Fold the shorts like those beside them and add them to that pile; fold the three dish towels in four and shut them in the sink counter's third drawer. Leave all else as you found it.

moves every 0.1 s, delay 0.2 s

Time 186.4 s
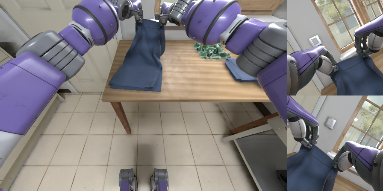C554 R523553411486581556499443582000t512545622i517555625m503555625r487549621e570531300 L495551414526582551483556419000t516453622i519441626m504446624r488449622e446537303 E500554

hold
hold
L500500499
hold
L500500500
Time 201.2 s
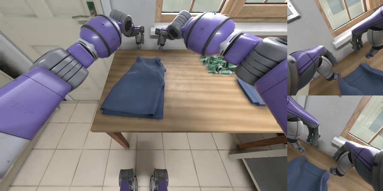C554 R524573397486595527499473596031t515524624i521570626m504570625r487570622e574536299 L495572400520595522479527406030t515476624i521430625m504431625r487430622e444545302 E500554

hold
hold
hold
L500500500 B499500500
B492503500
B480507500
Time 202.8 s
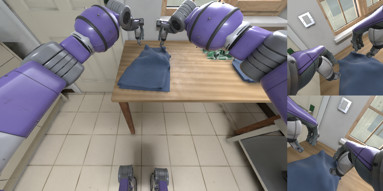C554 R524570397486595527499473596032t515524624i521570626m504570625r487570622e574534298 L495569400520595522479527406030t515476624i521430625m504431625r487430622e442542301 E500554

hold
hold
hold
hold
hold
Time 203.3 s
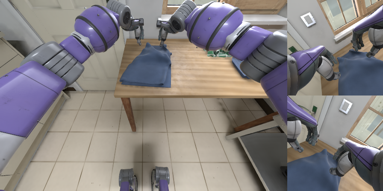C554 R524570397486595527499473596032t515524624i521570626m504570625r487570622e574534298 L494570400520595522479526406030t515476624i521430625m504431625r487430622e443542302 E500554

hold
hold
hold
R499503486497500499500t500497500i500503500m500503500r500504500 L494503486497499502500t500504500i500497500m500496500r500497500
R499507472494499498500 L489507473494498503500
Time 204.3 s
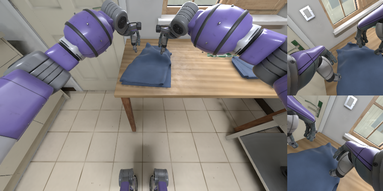C554 R524574380490598515497484599043t515518624i521575626m504576625r487576622e583534295 L488574384513598512483514403043t515482624i521424625m504424625r487423622e429547298 E500554

R499508465491499496500t500498500i500502500m500502500r500501500 L486509467491497504500t500502500i500498500m500498500r500498500e480501492
R498509465491499497500t500493500i500507500m500506500r500506500 L486510468491498504500t500507500i500493500m500493500r500493500e481500492
R499509465492499497500t500498500i500501500m500501500r500501500 L486509468492498504500t500502500i500498500m500498500r500498500e482500492
R499509465492498497500t501493500i500506500m500506500r500507500 L486510467492497504500t500507500i500493500m500493500r500493500
R499508466492499497500t501498500i500502500m500502500r500502500 L487509467492497504500t500502500i500498500m500499500r500498500
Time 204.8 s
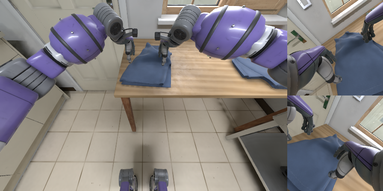C554 R523579359497600499494500600057t514511624i521583626m504583625r487583622e588533292 L479579365505600498488499401058t515490624i521417625m504416625r487416622e419549294 E500554

R498509465491499497500t500493500i500507500m500507500r500507499 L486510467491497504500t500507500i500493500m500494500r500493500
R498510467492499497500t500493500i500506500m500507500r500506499 L487511469492497504500t500506500i500494500m500494500r500494500
R499513477495499498500t500494500 L491514479i500495500
R500518488e502504498 L496518489497500501500
R500520495 L499520495
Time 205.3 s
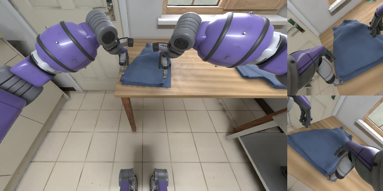C554 R523584344501599488492512599074t515503624i521591626m504591625r487591621e591535290 L474584351501599488493488401074t515497624i521409625m504409625r487408622e411551289 E500554

R500519497 L499520496
R500520495 L499520496
R500518495 L499518496
R500515497 L500514497
R500509500 L500509499
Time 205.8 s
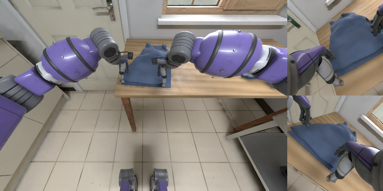C554 R523595341501599488492512599075t515502624i521591626m504592625r487592621e592539289 L473595348500599486492486401075t515498624i521408625m504408625r487408622e410556287 E500554

R500507500 L500507500
R500506500 L500506500
R500504500 L501504500
hold
hold
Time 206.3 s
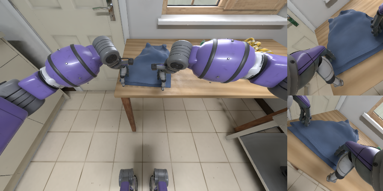C554 R523599341501599488492512599075t515502624i521591626m504592625r487592621e592541288 L473599348500599486492486401075t515498624i521408625m504408625r487408622e410558286 E500554

hold
R500501500 L500501500
R500503500 L500503500
R500505500 L500505500
R500504500 L500504500
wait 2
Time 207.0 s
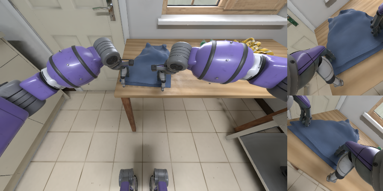C554 R523600341501599488492512599075t515502624i521591626m504592625r487592621e592542288 L473600348500599486492486401075t515498624i521408625m504408625r487408622e410559286 E500554

R500501500i500501500 L499502500
R500502500 Lm500500501
R500502498 L500502496
R500501495499500500500i499501499 L500502491
R500501494 L500502488
R500501494 L499502488m501501500e494498497
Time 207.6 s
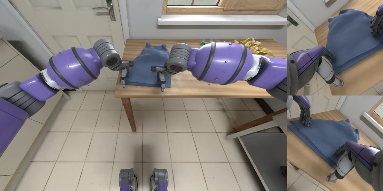C554 R523600340501599488492512599076t515502624i521592625m504593625r487592621e592542288 L473600346500599487492487401076t515498624i521407625m504407626r487408622e409559285 E500554

R500501494m500499500 L499502488i500501500m501502500
R500501493m500498500 L500502488
R500501493 L500502488i500502500
R500501494i500499501m501498500 L500502488m500503500
R500501494 L500502488m499503500
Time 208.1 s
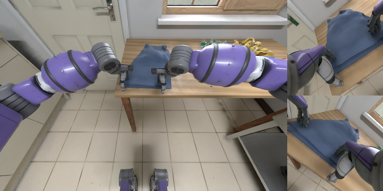C554 R523600337501599488492512599076t515502624i520592625m504593625r487592621e593542287 L473600341500599487492487401076t515498624i521408625m505407625r487408622e407559283 E500554

R500501494i501499501m501498500e502497499 L499502488
R500501494 L500501488
R500501494501500500500 L500502488500500500500
R500504495506500500500i500499500 L499504492506500500500i499501501
R500506497512500501500m500498501 L499506495512500499500
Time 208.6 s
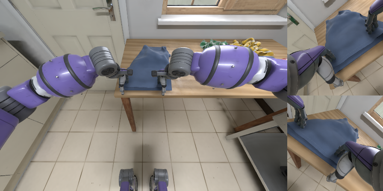C554 R523600334501599488492512599076t515502624i521592626m505592625r487592621e594542286 L473600335500599488492488401075t515498624i521408625m504409625r487408622e404560281 E500554

R500507497515500501500m499498501 L500508496515500499500
R500508496516500501500 L499508496516500499500i500501500
R501508496516500501500i500500499 L499508496516500499500
R500508497515500501500 L499508496514500499500
R500507497513500501500m500499500e503511494 L500507496513500499500e494508488
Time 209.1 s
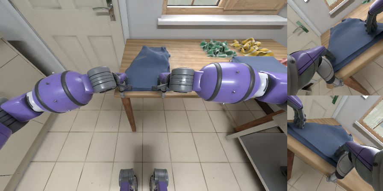C554 R523603333500599515492485599075t515502624i521591626m504591626r487592621e598548282 L473603334502599514492514401074t515498624i521409626m504409625r487407622e400565273 E500554

R500506497511500501500t500503500i500497500m500497500r500497500 L500506496511500499500t500496500i500502500m500504500r500502500
R500504496508500501500i500496501m500499500r500493500 L500504496508500499500i500501500m500501500r500506500
R500502496504500501500t500511501i500492501m500496500 L501502496504500499500t501488500i500505500m500504500
R500501496503500500500t500504500i500495500m500495500 L501501496503500500500t500496500i500503500m500505500r500502500
R500501495504500500500t500503500i500496500m500493500r500496500 L500501495504500500500t500495500i500506500m500508500r500504500
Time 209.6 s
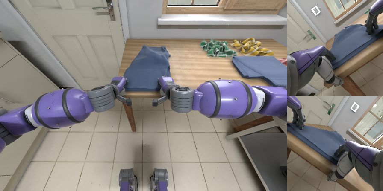C554 R523605332498595532493468594069t515506625i521588626m504591626r487586621e599553279 L473605332504595531493531405069t515493624i521409626m504409625r487412622e397568268 E500554

R499501494505500500500t500501500i500496500r500496500 L500501494505500500500t500501500m500505500r500504500
R499500494504500501500t500503500i500495500m500495500 L500501494504500500500m500505500r500504500
Rm500495500 L500501496502500500500i500504500m500505500r500504500
R500500499501500500500t500503500i500497500m500495500 Li500504500
Ri500498500m500498499r500497500 Li500504500
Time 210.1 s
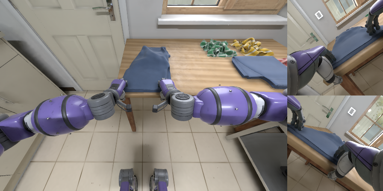C554 R522605330497592538493462592057t515511625i521582625m504584626r487581621e599555277 L473605330504593537493538408060t515491624i521415626m504416626r487418622e397569265 E500554

Rt500511499i500493500m500496499r500495500 Lt500496500i500501500m500501500r500503500
Rt500500499i500499500m500499500r500499500 Lt500486499i500506499m500504499
Rt500508499i500494500m500495500r500496500 Lt500498500i500501500m500501500r500501500
Rt500496500i500501500m500498500r500503500 Lt500489499i500508499m500506499r500503500
R500501500 Lt500504500i500501500m500502500r500498499
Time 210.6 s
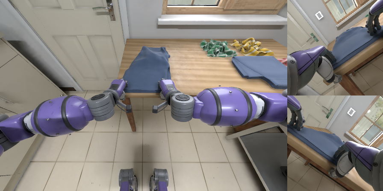C554 R522605330498592539493461592048t515517624i521579626m504581626r487577621e599555278 L473605330504593537493538408051t515484624i521418625m504418625r487421622e397569265 E500554

Ri500502500 Li501502500m500502500
Ri500502500m500498500 Lt500506500r500497500
Lt500503500
Lm500502500
R500501499501500500500t500504500i500496500m500495500r500496500 L501501499501500500500t500496500i500504500m500505500r500504500
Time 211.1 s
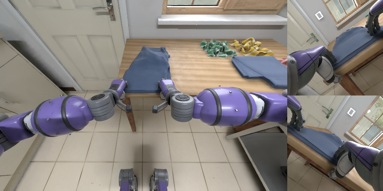C554 R522605330498592539493461592053t515513624i521581625m504581626r487581621e599555278 L473605330504593538493538408053t515487624i521419625m504419625r487419622e397569265 E500554

R500501497502500500500t500506500i500497500m500498500r500495500 L501501497503500499500t500494500i500503500m500502500r500506500
R500500495503500500500t500501500i500499500r500499500 L500501495504500499500t500499500i500501500r500501500
R500500494504500500500t500504500i500495500m500494499r500496500 L500500494504500500500t500496500i500505500m500505500r500504500
R500500494505500501500t500504500i500490500m500490500r500495500 L500499494504500500500i500510500m500510500r500505500
R500500495505500501500t500504500i500495500m500489500 L501500494505500500500t500492500i500510500m500511500
R500500495505500500500t500507500i500494500r500493500 L500500495505500499500m500507500r500506500
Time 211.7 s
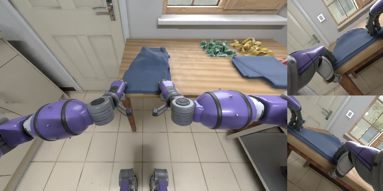C554 R522605328497590544493456590045t515518624i521577626m504578625r487576621e600557276 L473605328504590543493543410045t515483624i521423625m504422626r487424622e396571263 E500554

R500500494506500500500t500509500i500494500m500493499r500496500 L500500495506500499500t500491500i500505500m500506499r500506500
R499500494506500500500t500511500i500490500m500493499r500492500e499504499 L500501494506500500500t500490500i500505500m500506499r500506500
R499500495505500500500t500504500i500493500m500493499r500496500 L500500494506500500500i500505500m500506499r500506500
R499499495505500501500t500504500i500493500m500494500r500496500 L500499495505500500500t500497500i500506500m500505500r500506500
R500500495505500501500t500503500i500493499m500494500r500496500 L500499496505500499500t500498500i500506500m500505500r500506500
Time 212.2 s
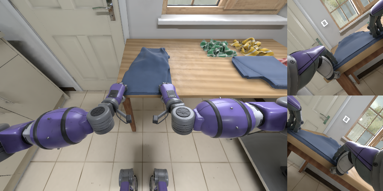C554 R522604325497585553493447585022t515530624i521566626m504567626r487566621e599560275 L473604325505585552493552415022t515470624i521433626m504433625r487434622e396573259 E500554

R500500497504500500500t500504500m500494500r500496500 L500500497504500499500t500497500i500507499m500505500r500505500
Rt500501500i500496499m500498499r500495500 L500500498m500505500e500498501
Rt500508498i500493498m501496498r500492500 Lt500493498i499507498m500503499r500504500e500497503
Rt501515495i499489497m501494497 Lt501482493i499512496m501506497r500504500
Rt502521492i499486495m501492497 Lt503475489i499516494m501508496r500504500
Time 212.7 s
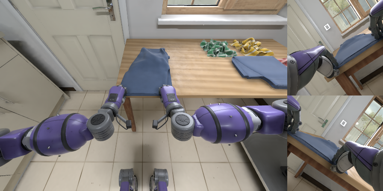C554 R522603324496581558493442581013t515533624i521560626m504562626r487560621e599561274 L473604324506581558494558419011t515466624i521440625m504439626r487441622e395573258 E500554

Rt502520491i499485494m500492497r500498500 Lm500508497
Rt503520490i499483493m500492497 Lt503482491i499514494
Rt503520491r500499500 Lt502481491i499515494
Rt503520491i499482493m500492497r500499500 Li499516494m501507497r500501500
Rm500491497r500498500 Lt503481491r500502500
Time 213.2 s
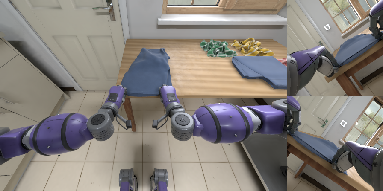C554 R522603324496581559493441581001t516542622i520558625m504559625r487554622e599561274 L474603324506581558494558419000t516457621i521443625m504443624r487446622e395573258 E500554

Rt503521490i499481492 Lt502480491
Ri499480492m501491496 Li498517493m500507497
Rm501491496r500498500
Lm500508497r500501500
Lt504480490
R500503499t502520490i498481492 Lt504481491i501517493m500507497
R501503498500500500500t501511496i499488496m500495498r500503500 Lt502490496i502511496m500504499r500497500
Rt500497501i500499499m500501500r501507500 L500502499501499500500t501505501i502500499m500498500r500493499
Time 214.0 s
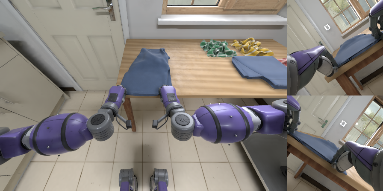C554 R522603324496581559493441581001t516542622i522557626m504558625r487551622e599561274 L474603324506581558494558419000t515456622i519443625m504443624r487448622e395573258 E500554

R501502498500500500500t499487502i500507499m500507500r501509499 L500501498t500515503i501492500m500492501r501492499
R501502499501500500500t499490502i500504499m500503500r500508500 L500501499501500500500t499512503i500495501m500495501r500493500
R500501501t499486502i500509500m500508500r500508500 L499501502t499514502i500490501m500491501r500491500
R500501503t500495501i500503501m500503500 L499501503t500505500i500497500m500497500r500494500
R500501504t500493500i500507500m500508500r500509500 L500501504t500507500i500493500m500493500r500491500
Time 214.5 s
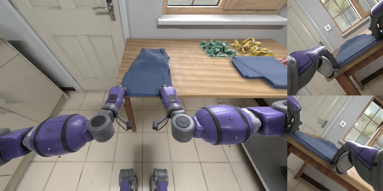C554 R522604324496580560493440580016t515531624i521563625m504563625r488561622e600562273 L473604324506581559494559420016t515469625i521437626m504437625r488439621e395574258 E500554

R500501504t500499500i500502500m500502500r500504500 L500501504t500501500i500499500m500499500r500498500
R500501504t500494500i500507500m500506500r500508500 L500501504501500500500t500506500i500494500m500494500r500494500
R500501504501500500500t500498500i500502500m500501500r500502500 L500502503t500502500i500498500m500498500r500498500
R501501504t500493500i500506500m500506500r500507500 L500502503t500507500i500492500m500493500r500492500
R500502504t500498500i500501500m500502500r500501500 L500502504t500502500i500498500m500498500r500498500
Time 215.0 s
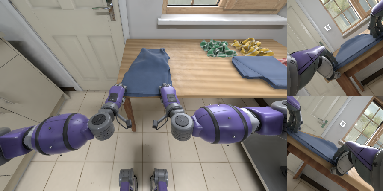C554 R522604325496580560493440580033t515523625i521571626m504571625r488571622e599562273 L473604326506580560494560420032t515477625i521430626m504430626r488430621e396574258 E500554

R500502504t500493500i500506500m500507500r500506500 L500501504t500507500i500493500m500494500r500493500
R500502503t500498500i500502500m500502500r500501500 L500501504t500502500i500499500m500498500r500498500
R501501503t500493500i500507500m500506500r500507500 L499501503501500500500t500507500i500493500m500493500r500493500
R500501503501500500500t500491500i500509500m500508500r500509500 L499502503t501509500i500491500m500491500r500492500
R500502502m500508500 L500503502r500492500
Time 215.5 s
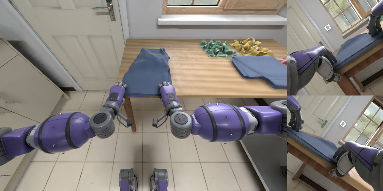C554 R522605327496580561493439579046t515516625i521577626m504577625r487577622e599562273 L473605328506580560494560421046t514483625i521423626m504422626r487422622e396574258 E500554

R500503500 L500503501
R500503500 L500503499t500502500
R500503500 L500502499
hold
hold
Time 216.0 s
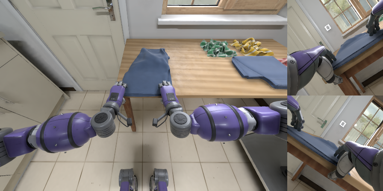C554 R522606328496579561493439579062t514508625i521585626m504585625r487585622e599563273 L473606328506579560494561421062t515492625i521415626m504415626r487414621e396575258 E500554

hold
R500501500 L500502500
R500502500 L500503500
R500503500e498499502 L500503500
R500503500 L500503500
R500503500 L500504500
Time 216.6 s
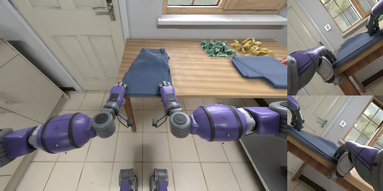C554 R522607328496579561493439579062t514508625i521585626m504585625r487585622e599563273 L473607328506579560494561421062t515492625i521414626m504415626r487414621e396575258 E500554

R500503500 L500504500
Li500501500
R500502500
Lm501501500
Rm501499500 Li499502500
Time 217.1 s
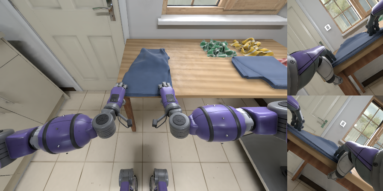C554 R522608328496579562493438578063t514508625i521586625m504586625r487586622e598563274 L473608328506579561494561421063t515492625i521414626m504414625r487414621e396576258 E500554

hold
R500502498i499498500 L500502498m500502500
R500502496 L500503496
R500502494 L500503494i500503500
R500501493 L500502493
R500501493i500497500m500497500 L500502493m500503499
R500502494500500500500 L500502493500500500500i500504500
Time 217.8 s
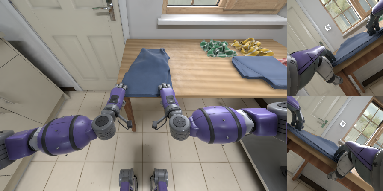C554 R522608326496579562493438578064t514508625i520587625m504587626r487586622e599564273 L473608326506579561494561421064t515492625i521413625m504413626r487414621e396576256 E500554

R500502494i500496500 L500502493m500504499
R500502493m500497499 L500502493i500504500
R500502493 L500502494i500504500
R500502493500500500500m499496499 L499503494i501505500m500503500
R501502493i501496500 L499503493
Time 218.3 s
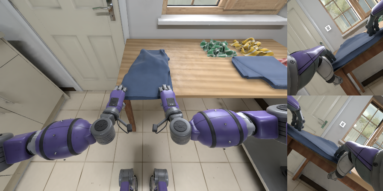C554 R522608323496578562493438578063t514508625i520586625m504586625r487586622e599565272 L473608323506579562494562422063t515492625i521414625m504414625r487414621e396577255 E500554

R501502493i501495500 L500503493500500500500e499499500
R500502493 L500503493
R500502494e499500501 L500502494
R500502496 Li499505500
Lm500503501
